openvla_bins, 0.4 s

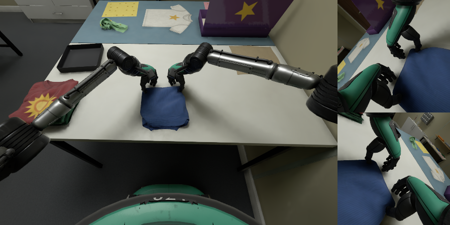R 36 -121 651, 5 59 81, -61 -63 49, 42, tips 15 18 125, 21 75 125, 4 75 125, -12 76 122, -28 78 109. L -88 -115 647, -4 59 81, -53 67 -51, 42, tips 15 -18 124, 21 -75 125, 4 -75 125, -12 -75 122, -27 -78 109. Base. Head 0 51. Camera 1298, 0 -54 -84

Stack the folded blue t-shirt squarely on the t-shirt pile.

128 135 139 128 128 128 111 128 128 128 128 128 128 128 128 128 128 128 128 128 128 128 128 134 139 128 128 128 112 128 128 128 128 128 128 128 128 128 128 128 128 128 128 128 128 128 128 128 128
